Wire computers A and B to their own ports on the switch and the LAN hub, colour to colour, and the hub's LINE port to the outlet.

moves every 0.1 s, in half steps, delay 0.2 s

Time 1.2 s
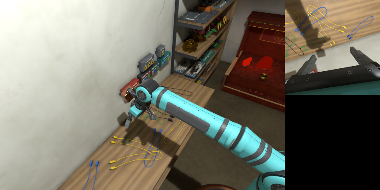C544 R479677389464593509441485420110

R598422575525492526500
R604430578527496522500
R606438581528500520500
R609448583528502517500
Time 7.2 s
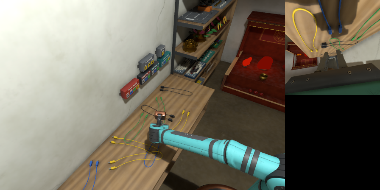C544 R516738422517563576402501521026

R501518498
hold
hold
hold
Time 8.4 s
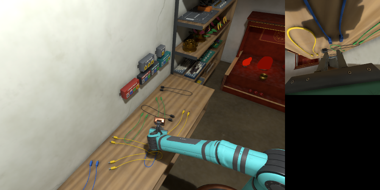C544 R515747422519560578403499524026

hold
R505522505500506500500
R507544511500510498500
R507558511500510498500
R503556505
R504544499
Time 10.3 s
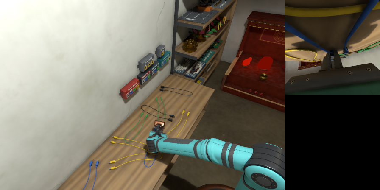C544 R516758424523560577404500528011

R493368485502502520500
R490358482499502523500
R487354477497502524500
R483354474495500523500
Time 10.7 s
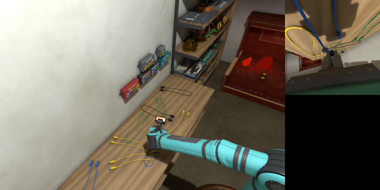C544 R515742423519561577405491530011

R482354470495498523500
R481356466493496523500
R480356464493494523500
R477356461490492522500
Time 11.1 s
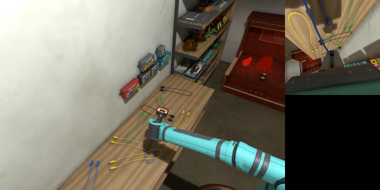C544 R513719419511564576407480530011

R476358459490490522500
R474358458490488522500
R474358456491486524500
R472358454490484524500
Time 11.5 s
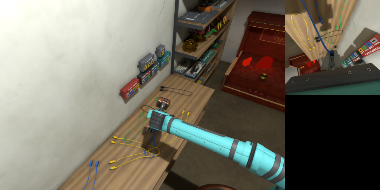C544 R508694412498570572409469527011

R470360452492482523500
R470358452492480523500
R471360452493478522500
R470358451493476522500
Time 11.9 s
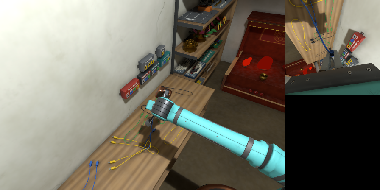C544 R504674405484572568411460521011

R469358451492476522500
R469358451494474521500
R470358452495474521500
R470356454497472523500
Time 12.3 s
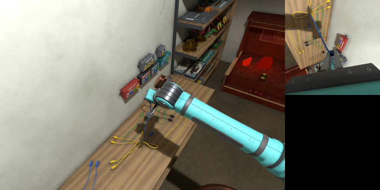C544 R499652398468572562414450512011

R472354457498472522500
R474352464499472522500
R479354477501474522500
R498376518500482518500
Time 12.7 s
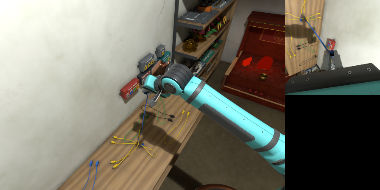C544 R493626390449567553420440499011

R519406565499492514500
R540442605495498510500
R554470625495504508500
R564484631494504506500
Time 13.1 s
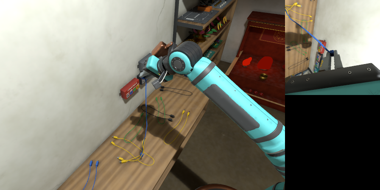C544 R494609397439563548426433494011

R567488631496504506500
R569488630496504508500
R571490629498502508500
R572490628498500508500
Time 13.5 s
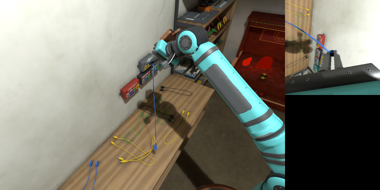C544 R503607415438563547428431497011

R575492628500500508500
R575494626500498510500
R575498626500498510500
R575502624500496512500
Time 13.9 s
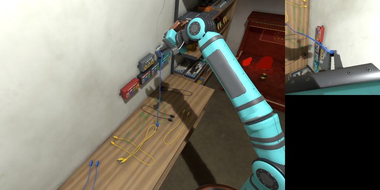C544 R514606436435561546431428498011

R572508624502494512500
R572516622502492512500
R571522621501492512500
R567534618501490514500
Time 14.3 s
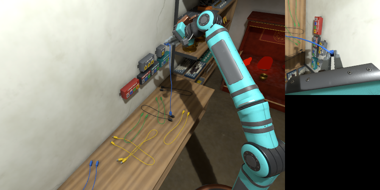C544 R527607459430556544436423496011

R562544615499488514500
R556558612499486516500
R549570606496486516500
R542586596494484517500
